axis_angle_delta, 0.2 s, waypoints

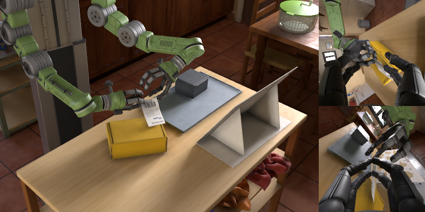R 474 112 152, 4 97 -24, 59 17 79, 0, tips 18 -6 146, 18 7 146, -18 6 147, -18 -7 147. L 469 155 175, -3 -84 -55, 2 55 -84, 60, tips 18 38 147, 18 -38 147, -18 -38 147, -18 38 146. Base. Camera 1579 -599 1068, -66 48 -59, 57 82 3

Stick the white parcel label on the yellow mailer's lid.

right thumb: 0.0 0.2 -0.1; index: 0.0 -0.3 -0.1; middle: 0.0 -0.6 -0.2; ring: 0.0 0.6 -0.2
left position: 0.0 0.0 0.0; gripper: 6.0; thumb: 0.0 0.0 0.0; index: 0.0 0.0 0.0; middle: 0.0 -0.1 0.0; ring: 0.0 -0.1 0.0
base: 0.0 0.0 0.0
